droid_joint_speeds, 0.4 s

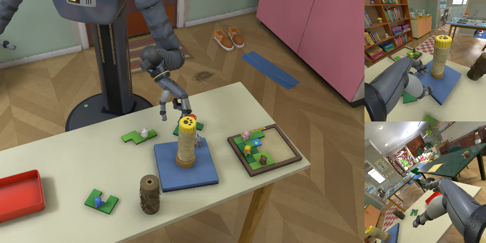R joints 34 29 -19 124 -141 60 -93, 565 -79 331, 31 90 -30, 95 -30 9, 96, tips 15 -12 123, 21 106 124, 4 106 125, -13 107 122, -28 104 102. L joints 7 26 10 123 -12 -93 87, 507 457 130, 59 4 -81, -7 -99 -10, 40, tips 15 -19 124, 23 -74 125, 6 -74 125, -10 -40 66, -22 -40 59. Torso joints 653. Base. Camera 1342 635 1022, -68 -12 -73, -21 98 4

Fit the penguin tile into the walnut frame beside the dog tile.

[0.00, 0.00, 0.00, 0.00, 0.00, 0.00, 0.00, 0.00, 0.000, 0.000, 0.000, 0.000, 0.000, 0.000, 0.000, 0.000, 0.000, 0.000, 0.000, 0.000, 0.000, 0.000, 0.000, 0.30, -0.16, -0.41, -0.19, -0.09, 0.08, -0.02, 0.58, 0.000, 0.000, 0.000, 0.000, 0.000, 0.000, 0.000, 0.000, 0.000, 0.000, 0.000, 0.000, 0.000, 0.000, 0.000, 0.000, 0.000, 0.000, 0.000]
